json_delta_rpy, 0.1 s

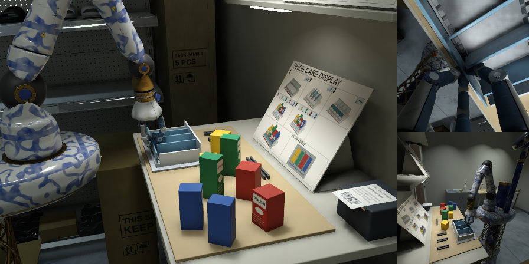R 395 66 921, 6 9 -99, 35 -94 -6, 0, tips 0 -5 146, 10 7 146, -6 4 146. Base. Camera 62 -1067 1388, 38 86 -35, 91 -42 -4

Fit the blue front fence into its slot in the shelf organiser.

{"arm": {"position": {"x": -0.1, "y": -0.8, "z": -1.7}}}
